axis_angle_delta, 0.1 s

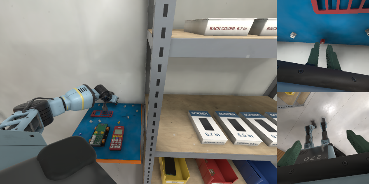R 263 -141 358, 0 0 -100, 0 -100 0, 110. L 570 627 33, 56 21 -80, -33 94 2, 18. Base. Head 39 32. Camera 152 57 546, 66 54 -52, 63 -78 0

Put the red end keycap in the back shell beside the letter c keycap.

right position: 0.0 0.0 0.0
left position: 0.6 0.1 0.2; rotation: 0.06 -0.26 -0.96 8.3
base: 0.0 0.0 0.0
